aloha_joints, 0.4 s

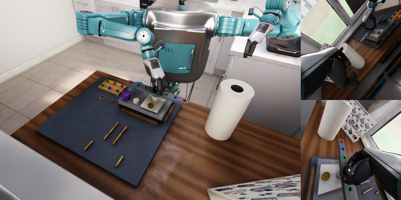R joints 111 40 -97 124 68 -64 60, 454 -74 151, 0 0 -100, 86 51 0, 41, tips 14 19 124, 24 75 125, 6 74 125. L joints 124 89 -74 135 109 -85 21, 330 298 280, 0 0 -100, -87 50 0, 12, tips 17 -27 106, 18 -66 108, 7 -43 74. Torso joints 308. Base. Camera 1066 -28 650, -72 -9 -68, -14 99 2
[2.160, 1.554, -1.286, 2.350, 1.903, -1.477, 0.375, 0.13, 0.017, -0.027, 0.106, 0.018, -0.066, 0.108, 0.007, -0.043, 0.074, 1.938, 0.697, -1.699, 2.156, 1.189, -1.122, 1.052, 0.43, 0.014, 0.019, 0.124, 0.024, 0.075, 0.125, 0.006, 0.074, 0.125, 0.308, 0.000, 0.000, 0.000]

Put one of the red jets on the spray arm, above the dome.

[2.161, 1.552, -1.286, 2.351, 1.903, -1.477, 0.378, 0.13, 0.017, -0.027, 0.107, 0.018, -0.066, 0.108, 0.007, -0.044, 0.074, 1.986, 0.832, -1.643, 2.210, 1.345, -1.105, 0.844, 0.40, 0.015, 0.020, 0.124, 0.024, 0.073, 0.125, 0.006, 0.073, 0.125, 0.308, 0.000, 0.000, 0.000]
